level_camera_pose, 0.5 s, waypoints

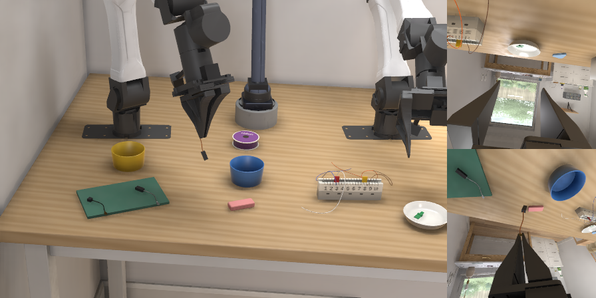R -24 635 1255, 25 86 -45, 85 3 53, 4. L 412 667 1252, -10 48 -87, 99 -5 -15, 75. Camera 775, 1 47 88, 100 -3 0
R494659564525586455585503553004 L603667563490548413599495485075

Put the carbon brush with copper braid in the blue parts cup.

R516662572527586457579505561000
